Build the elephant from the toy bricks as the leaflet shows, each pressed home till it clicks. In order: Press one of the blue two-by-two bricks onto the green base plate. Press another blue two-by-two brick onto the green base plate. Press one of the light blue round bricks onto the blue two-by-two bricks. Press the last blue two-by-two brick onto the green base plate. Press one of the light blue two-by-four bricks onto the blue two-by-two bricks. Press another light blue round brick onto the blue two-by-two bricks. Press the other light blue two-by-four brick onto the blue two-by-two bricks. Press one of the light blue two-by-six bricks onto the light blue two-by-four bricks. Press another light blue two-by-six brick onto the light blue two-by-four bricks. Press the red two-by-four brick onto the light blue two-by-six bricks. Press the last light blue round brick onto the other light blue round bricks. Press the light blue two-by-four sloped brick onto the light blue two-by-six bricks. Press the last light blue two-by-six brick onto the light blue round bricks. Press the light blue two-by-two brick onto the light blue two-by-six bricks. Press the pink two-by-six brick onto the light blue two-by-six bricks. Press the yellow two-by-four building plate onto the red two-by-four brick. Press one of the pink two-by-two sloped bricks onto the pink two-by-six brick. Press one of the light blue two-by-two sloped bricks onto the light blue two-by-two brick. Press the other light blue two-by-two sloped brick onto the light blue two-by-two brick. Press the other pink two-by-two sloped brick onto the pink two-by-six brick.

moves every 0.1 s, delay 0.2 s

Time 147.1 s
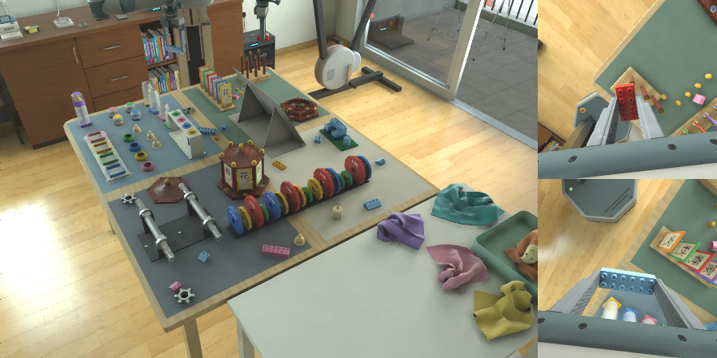C540 R380756820500600499583500444095e293697812 L494756857500600500487500401030e548681917

B489567489
B489565490
B489563490
B490560490
B490558491
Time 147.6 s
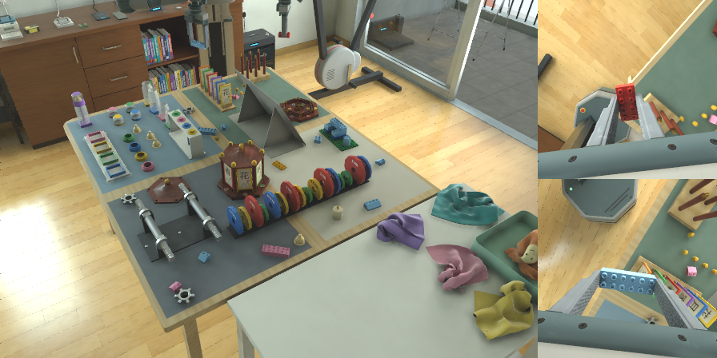C540 R408756835500600499581500441095e321697831 L524756867500600500484500401030e580681926

B491555492
B491553492
B491550492
B492547492
B493543493
